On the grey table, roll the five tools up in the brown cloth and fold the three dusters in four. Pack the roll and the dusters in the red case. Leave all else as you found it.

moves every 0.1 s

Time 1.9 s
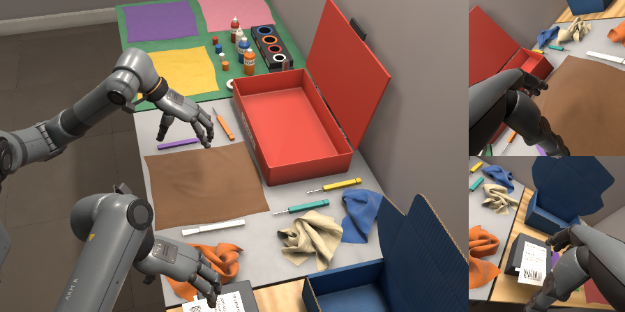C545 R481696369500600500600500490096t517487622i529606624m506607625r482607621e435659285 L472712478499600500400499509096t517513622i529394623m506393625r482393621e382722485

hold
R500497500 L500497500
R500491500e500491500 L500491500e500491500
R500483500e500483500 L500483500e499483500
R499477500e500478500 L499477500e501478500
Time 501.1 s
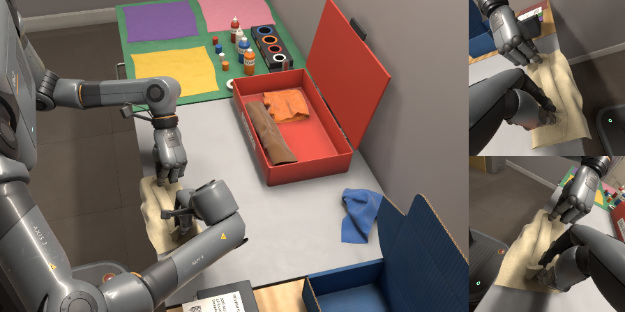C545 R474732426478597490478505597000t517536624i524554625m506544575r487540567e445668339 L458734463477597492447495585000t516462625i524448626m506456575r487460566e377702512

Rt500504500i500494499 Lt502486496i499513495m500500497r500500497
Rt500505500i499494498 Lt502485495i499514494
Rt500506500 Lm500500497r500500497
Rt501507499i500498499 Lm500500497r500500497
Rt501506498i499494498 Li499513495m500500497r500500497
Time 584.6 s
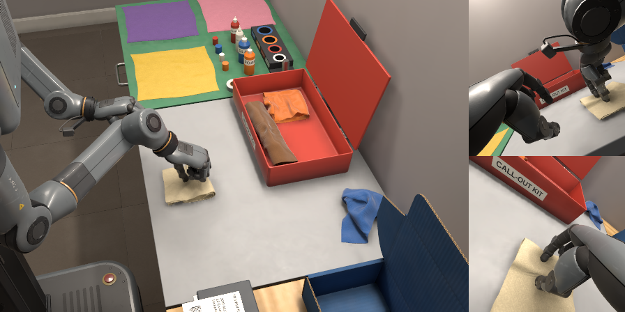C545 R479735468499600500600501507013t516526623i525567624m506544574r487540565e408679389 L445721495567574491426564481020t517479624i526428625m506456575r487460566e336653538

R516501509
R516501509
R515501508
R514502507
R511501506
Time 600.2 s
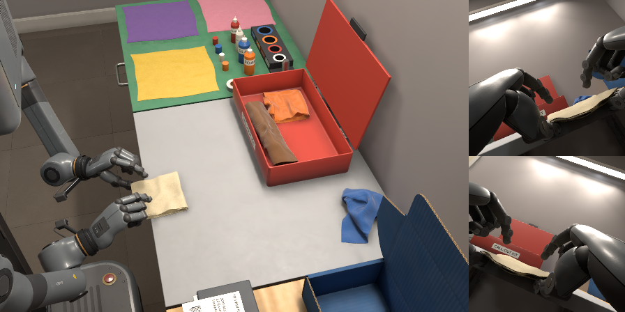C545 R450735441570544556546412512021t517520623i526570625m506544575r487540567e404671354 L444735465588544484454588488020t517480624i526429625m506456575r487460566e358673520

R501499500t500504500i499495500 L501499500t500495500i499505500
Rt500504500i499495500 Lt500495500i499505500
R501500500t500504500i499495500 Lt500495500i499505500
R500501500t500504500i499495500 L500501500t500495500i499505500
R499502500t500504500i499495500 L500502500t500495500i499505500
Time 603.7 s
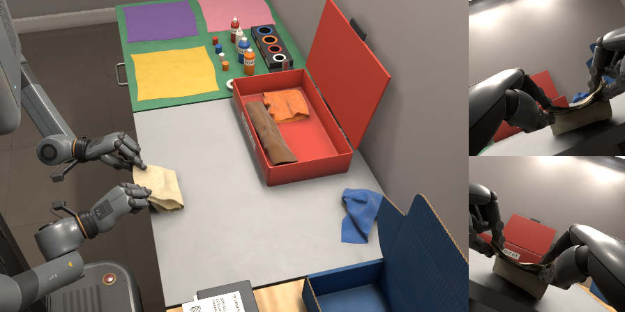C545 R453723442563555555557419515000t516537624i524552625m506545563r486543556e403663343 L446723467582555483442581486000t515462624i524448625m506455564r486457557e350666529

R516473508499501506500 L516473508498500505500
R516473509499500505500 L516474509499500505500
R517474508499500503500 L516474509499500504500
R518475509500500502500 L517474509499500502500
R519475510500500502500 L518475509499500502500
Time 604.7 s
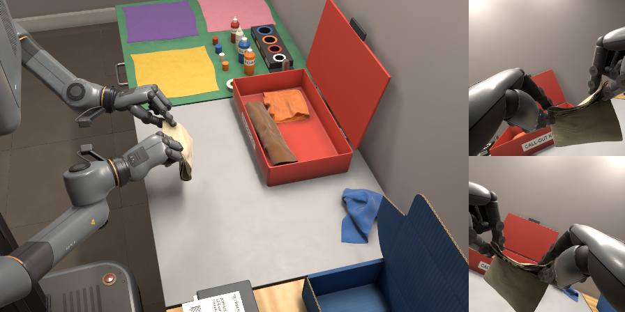C545 R472697453555565553567428518000t516537624i524552625m506545563r486543556e404662341 L466696478574565480432572483000t515462624i524449625m506455564r486457557e347661536

R512489506 L512489506
R507493504 L507494504
R503497502500501500500 L503497502
R500499500
R499500499500500500500
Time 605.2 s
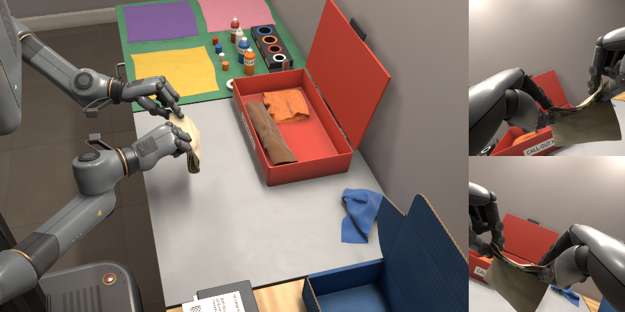C545 R476693455555565553568429517000t516537624i524552625m506545563r486543556e404664343 L470693480573565480432571483000t515462624i524449625m506455564r486457557e348661536

hold
hold
hold
hold
hold
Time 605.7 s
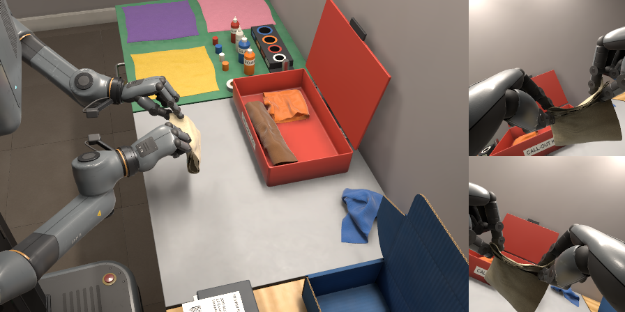C545 R476693455554565553568429517000t516537624i524552625m506545563r486543556e404664343 L470693480573565480432571483000t515462624i524449625m506455564r486457557e348661536

hold
hold
R501500501
R503499502 L503498502
R507497504 L507497504
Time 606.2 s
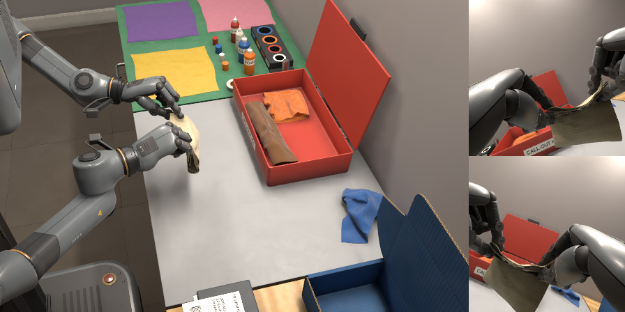C545 R476693455554565553568429518000t516537624i524552625m506545563r486543556e405664343 L470693480573565480432571483000t515462624i524449625m506455564r486457557e349661536

R514495508 L514495508
R521493511 L521493511
R526491514 L526492514
R529490515 L529491516
R530490516 L530489517
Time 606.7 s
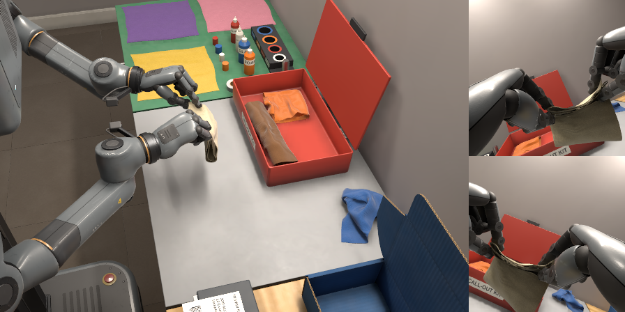C545 R488689462554565553568429517000t516537624i524552625m506545563r486543556e410669351 L482689487573565479432571483000t515462624i524449625m506455564r486457557e355663537

R529490516 L529489517
R529489516 L529490516
R529489516e524504519 L529490516
R530490516e526502518 L529489516
R530489516e525501519 L530489516
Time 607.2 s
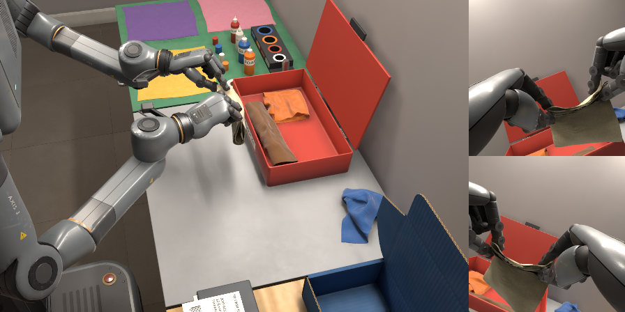C545 R505683471554565553568429518000t516537624i524552625m506545563r486543556e422672362 L498683496573565479432571483000t515462624i524449625m506455564r486457557e367664539

R529488517e524499520 L529489517
R528488517e525498520 L528489518
R527488517e525497520 L528489518
R528489517e524495520 L528488517
R529488517e524493521 L529488517
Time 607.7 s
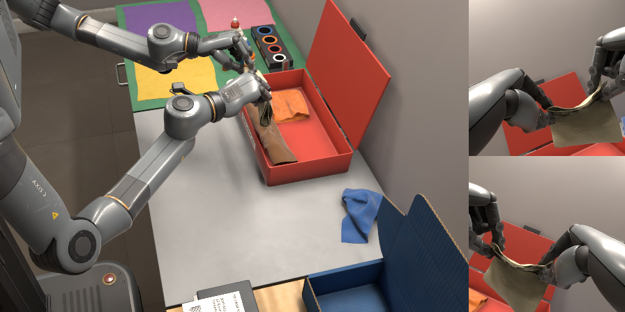C545 R521677481554565553568429518000t516537624i524552625m506545563r486543556e436671373 L514677506573565479432571483000t514462624i524449625m506455564r486457557e381661543

R529489517 L529489517
R529489516 L529490516
R529489515 L529490516
R530491514500500501500 L530490515
R531492514e522486520 L532491513
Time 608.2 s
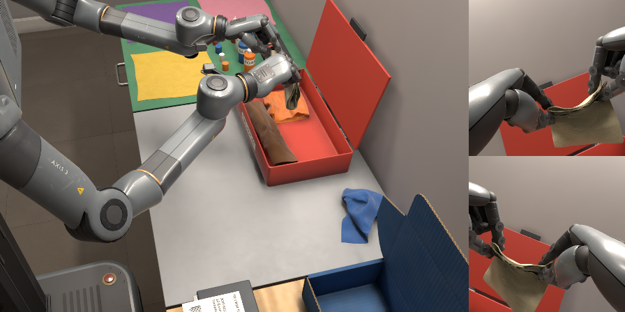C545 R537672490554566553568429518000t516537624i524552625m506545563r486543556e448666385 L531671515573565479432571483000t514462624i524449625m506455564r486457557e395658542

R532492512500500501500e522484519 L532493512500499501500
R532493511e520484520 L532494511500500502500
R529494509499500502500e517485520 L529494510500500502500
R525496508e513487518 L525496508500499502500
R517497505e509490513 L517497505
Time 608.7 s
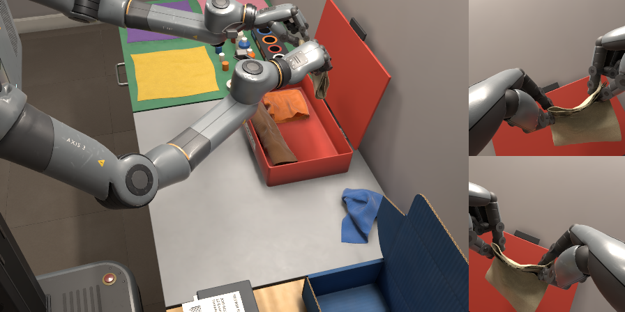C545 R554669497552568552570431519000t516537624i524552625m506545563r486543556e458657396 L548669521571567479430569482000t514462624i524449625m506455564r486457557e410653538

R510498502 L510498503500500501500
R504498501 L504498501
hold
hold
R499500500500500501500
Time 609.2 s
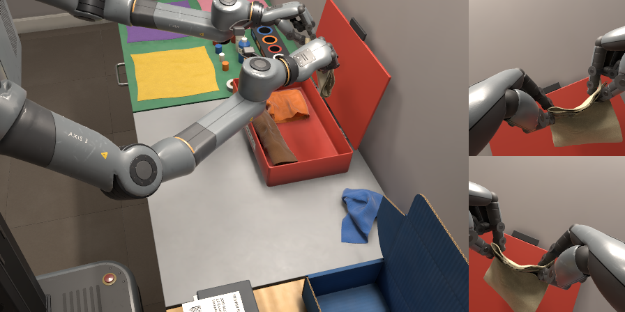C545 R557668497552567552570431519000t516537624i524552625m506545563r486543556e459656399 L550668522570568479429568482000t514462624i524449625m506455564r486457557e413652537

R500500499 L500500500
hold
hold
hold
R499502500 L500502500
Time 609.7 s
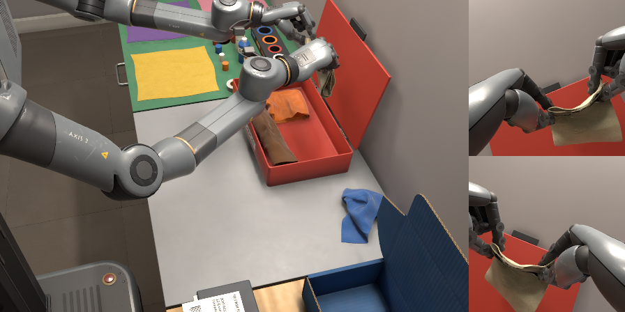C545 R557668497552568552571432519000t516537624i524552625m506545563r486543556e459656398 L551668522570568479429568482000t514462624i524449625m506455564r486457557e413652537

R499507500e500508500 L500507500e500509499
R500514500e500515500 L500514500e500515501
R501520500e500520501 L500520500e500520500
R501524501e499521502 L500523501e500525495
R500525500e498522502 L500526500e500527493
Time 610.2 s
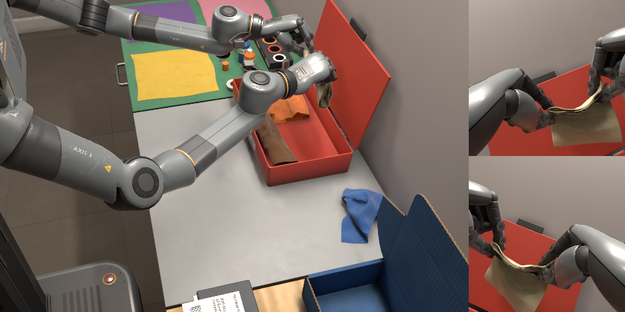C545 R557679497552568552571432519000t516537624i524552625m506545563r486543556e459664399 L551678522570568479429568482000t514462624i524449625m506455564r486457557e413661536

R499521499e499521501 L500523500e500523496
R499519500e500520500 L500519499e500520499
R500519500e500520500 L499519499e500520500
R500520500e500520500 L499520500e500520500
R500519500e501519499 L500518501e500518502
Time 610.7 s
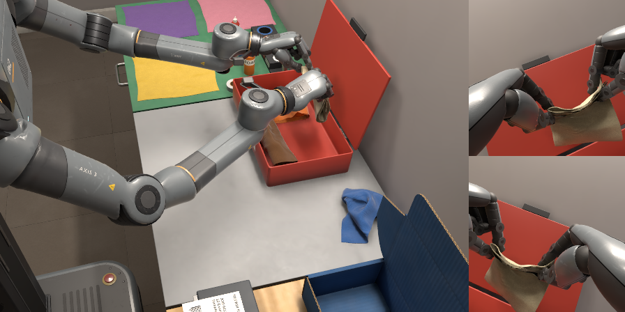C545 R557690497552568552571432519000t516537624i524552625m506545563r486543556e459675399 L550690522570568479429568482000t514462624i524449625m506455564r486457557e412673535

R500520500e500520500 L500519500e501519500
R500519500e500520500 L500519499e501520500
R500519500e500520500 L500519500e500520500
R500519500e500520500 L500519500e500520500
R500519500e500520500 L500519500e500519501
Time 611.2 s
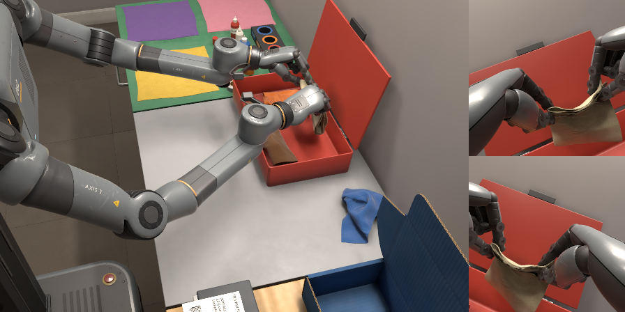C545 R557701497552568552571432519000t516537624i524552625m506545563r486543556e459686399 L551701522570568479429568482000t514462624i524449625m506455564r486457557e412684535

R499518500e501519499 L500518500e501517503
R499513500e503517497 L500513500e501512508
R500506500e502511498 L499507500e500506507
Re501503500 Le500502503
hold
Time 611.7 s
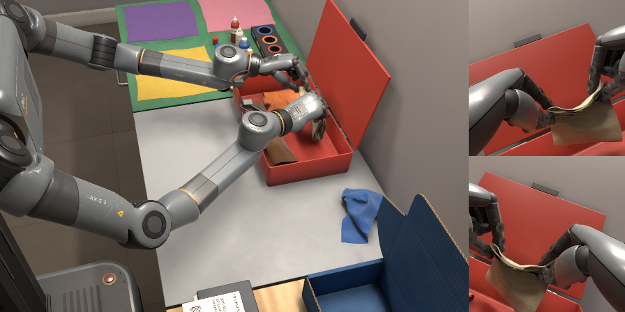C545 R557705497552568552571432519000t516537624i524552625m506545563r486543556e459693398 L551705522570568480429568482000t514462624i524449625m506455564r486457557e413690537

hold
hold
hold
hold
R500501500 L501500500
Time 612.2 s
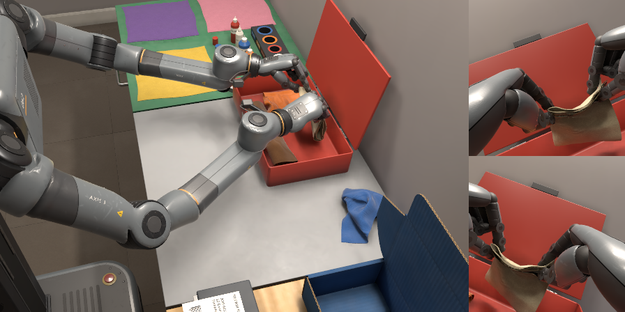C545 R557705497552568552571432519000t516537624i524552625m506545563r486543556e459693398 L551706522570568479429568482000t514462624i524449625m506455564r486457557e413690537

R502501500 L502501500
R504502500 L503502501500499500500
R505502501500499500500 L503502501
R505502501 L503502500500498501500
R504501501500499501500 L504503500
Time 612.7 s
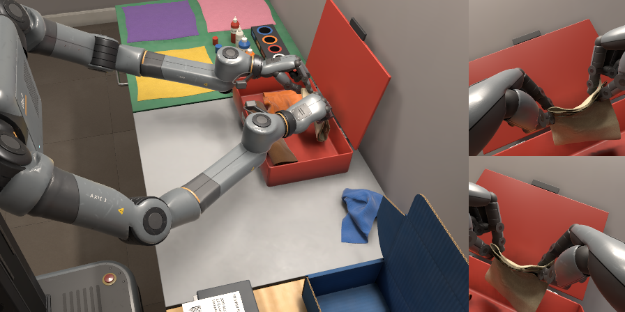C545 R559707498551568553571432519000t516537624i524552625m506545563r486543556e460692400 L552707522570569481429567480000t514462624i524449625m506455564r486457557e414690536

R504502501500498501500 L504503501
R504503501 L503504500499499501500
R504504501500499501500 L502505501500498501500e503497501
R504504501500498501500 L502505501500498501500
R504504500 L502504501500498501500
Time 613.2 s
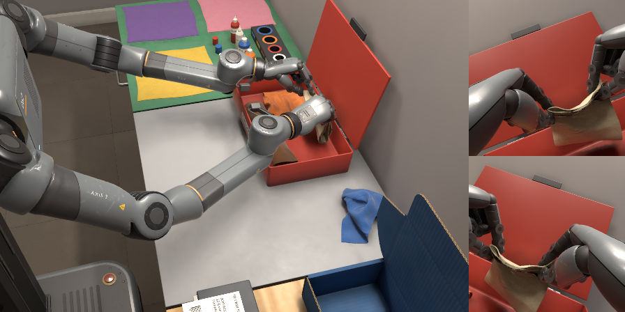C545 R561709498548569554571433522000t516537624i524552625m506545563r486543556e461691402 L554709523570570482428566478000t514462624i524449625m506455564r486457557e416689535

R504504501499499500500 L502504500500498501500
R503504501499498501500 L502504500500498501500
R501504501500499502500 L501505500499499501500
R500505500500500502500 L500505500499500502500
R499505500499499502500 L499506500499500503500
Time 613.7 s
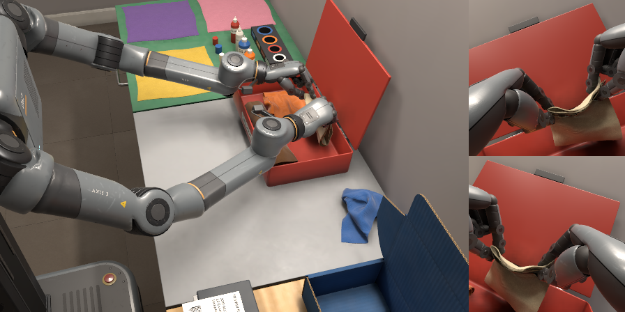C545 R562711499545571554573435524000t516537624i524552625m506545563r486543556e461690404 L555712523568571483427564476000t514463624i524449625m506455564r486457557e417688535

R500505499499499502500 L499505500499500503500
R500505500499500502500 L499505499
R500505500500500502500 L499505500500500502500
R499504500500500502500 L499505500499500503500
R499505499499500503500 L499504500499500503500
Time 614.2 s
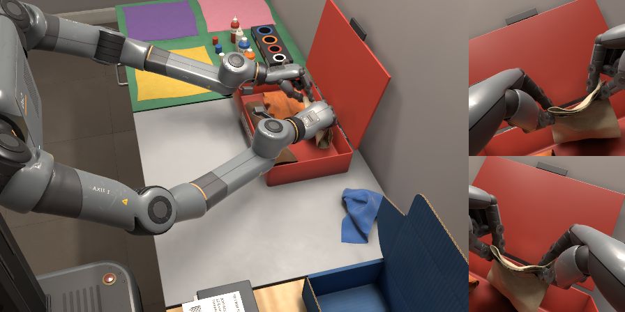C545 R562714499542573554575439525000t516537624i524552625m506545563r486543556e462689403 L554715523565574482424560475000t514463624i524449625m506455564r486457557e418685538

R499505499 L498504499
R499505500499500502500 L498505499499500502500
R498505500499500503500 L499505499499500503500
R498504500499500503500 L498504500500500503500
R498504499499500502500 L497503500500501503500
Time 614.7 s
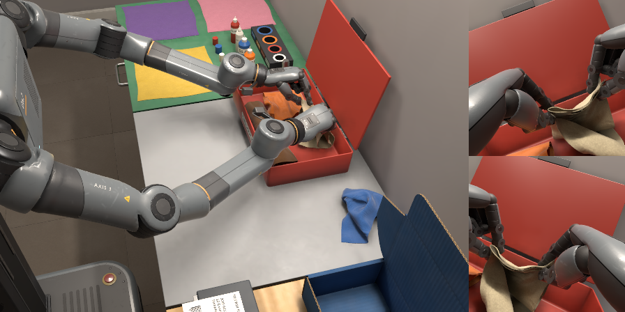C545 R561717498538576552578443526000t516537624i524552625m506545563r486543556e464687402 L553718522561577481421556474000t514463624i524449625m506455564r486457557e419681540

R497504499499500502500 L497504499499501503500
R496504499499501503500 L497504499499500502500
R497504499499501503500 L496504499499500502500
R497504500499500503500 L496504499499500503500
R496504499499500503500e505495495 L497504500499500503500
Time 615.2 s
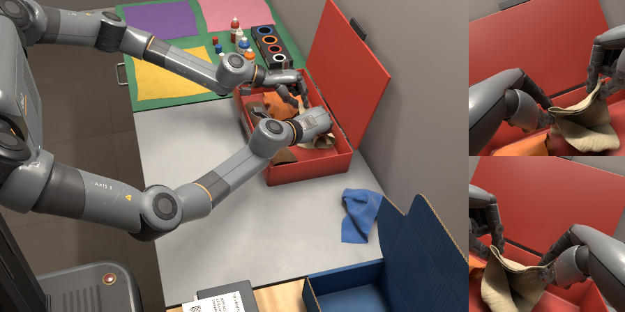C545 R559719498535579551581448526000t516537624i524552625m506545563r486543556e466686400 L551720522557579479418552473000t514463624i524449625m506455564r486457557e419678543

R496503499e504495494 L497503500500501503500
R496503499499500502500e503497495 L496503499500501503500
R496503499499500503500 L497502499499500502500
R496503499499500503500 L497503499499500502500
R496503499499501503500 L496504499499500503500
